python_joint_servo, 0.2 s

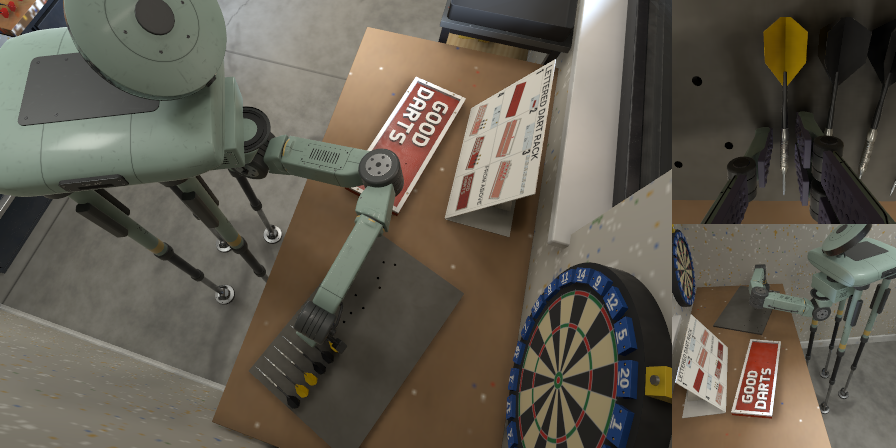R joints 21 104 90 106 71 87 -81, 339 -453 32, -6 6 -100, -71 -71 0, 18. Torso joints 608. Base. Camera 406 -584 1096, 2 37 -93, 99 -11 -3
arm.servo_j([0.368, 1.821, 1.578, 1.845, 1.244, 1.513, -1.410])
arm.gripper.move(0.018)
torso.move(0.608)
base.move(0.000, 0.000, 0.000)

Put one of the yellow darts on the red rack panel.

arm.gripper.move(0.000)
